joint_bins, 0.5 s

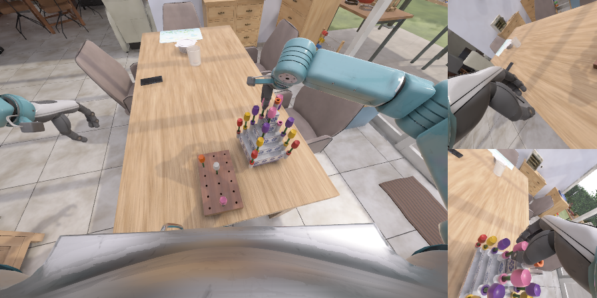R joints 82 38 -80 105 46 -85 75, 542 -167 307, 0 1 -100, 98 -17 0, 21, tips 16 28 125, 22 64 126, 4 65 126. L joints 52 93 -52 123 70 -52 32, 419 401 319, 0 0 -100, -99 10 0, 41, tips 15 -19 124, 21 -75 126, 4 -75 125. Torso joints 389. Base. Head -2 57. Camera 112 -2 672, 54 -2 -84, -4 -100 0

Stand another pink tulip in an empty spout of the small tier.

140 130 138 133 144 117 117 79 128 123 128 128 134 128 128 134 128 128 128 128 128 128 128 128 111 128 128 128 128 128 128 128 128 128 128 128 128 128 128 128
